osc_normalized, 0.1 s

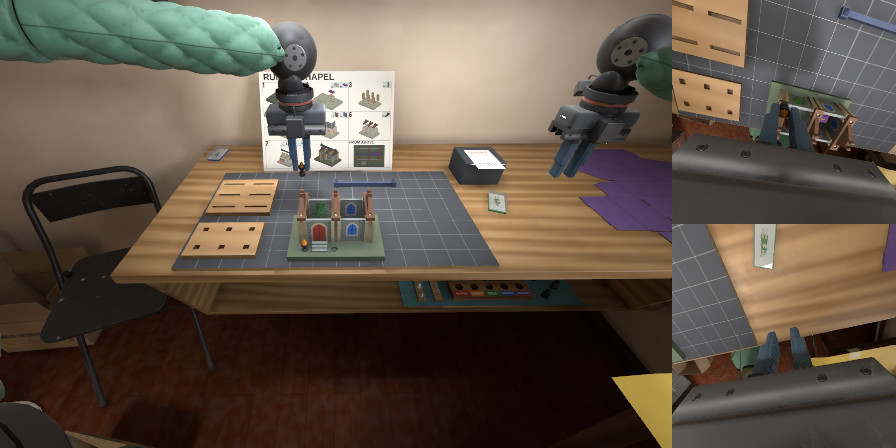R 728 -319 181, 0 0 -100, 22 -98 0, 19. L 661 213 169, 0 0 -100, 24 -97 0, 15. Camera 144 18 462, 74 17 -65, 22 -98 0

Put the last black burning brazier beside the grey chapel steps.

[0.000, 0.000, 0.000, 0.000, 0.000, 0.000, 0.66, -0.109, -0.099, 0.044, 0.000, 0.000, 0.000, 1.00]
